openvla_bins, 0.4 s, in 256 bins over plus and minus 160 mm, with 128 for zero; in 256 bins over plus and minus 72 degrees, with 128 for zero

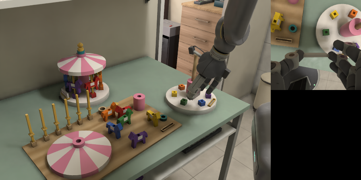R 238 2 991, -23 68 70, 67 -41 62, 55, tips 0 -40 175, 30 48 178, 0 39 179, -30 48 178. Base. Camera 635, 1 -87 -50

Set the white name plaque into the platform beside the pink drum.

182 127 184 128 121 123 68 128 128 128 128 128 128 128 128 128 128 128 128 128 128 128
